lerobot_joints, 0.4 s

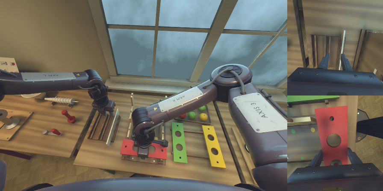R joints 87 9 -116 113 -67 -13 108, 294 -1 99, 0 0 -100, -100 10 0, 73. L joints 98 40 -123 95 -61 3 -43, 488 220 120, 0 0 -100, -13 -99 0, 36. Torso joints 859. Base. Head 0 50. Camera 134 2 726, 64 0 -77, 0 -100 0
{"right_j1.pos": 86.8, "right_j2.pos": 8.7, "right_j3.pos": -115.6, "right_j4.pos": 113.4, "right_j5.pos": -67.0, "right_j6.pos": -13.2, "right_j7.pos": 108.5, "right_grip.pos": 66, "left_j1.pos": 97.7, "left_j2.pos": 39.7, "left_j3.pos": -123.2, "left_j4.pos": 95.1, "left_j5.pos": -61.2, "left_j6.pos": 3.3, "left_j7.pos": -42.9, "left_grip.pos": 32, "t1.pos": 859.3, "forward.pos": 0.0, "left.pos": 0.0, "turn_left.pos": 0.0, "pan.pos": 0.0, "tilt.pos": 50.0}

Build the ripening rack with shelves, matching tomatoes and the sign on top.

{"right_j1.pos": 86.9, "right_j2.pos": 9.0, "right_j3.pos": -115.7, "right_j4.pos": 113.7, "right_j5.pos": -67.0, "right_j6.pos": -13.3, "right_j7.pos": 108.4, "right_grip.pos": 58, "left_j1.pos": 97.7, "left_j2.pos": 39.7, "left_j3.pos": -123.2, "left_j4.pos": 95.1, "left_j5.pos": -61.2, "left_j6.pos": 3.3, "left_j7.pos": -42.9, "left_grip.pos": 32, "t1.pos": 859.3, "forward.pos": -0.1, "left.pos": 0.0, "turn_left.pos": 0.0, "pan.pos": 0.1, "tilt.pos": 50.0}
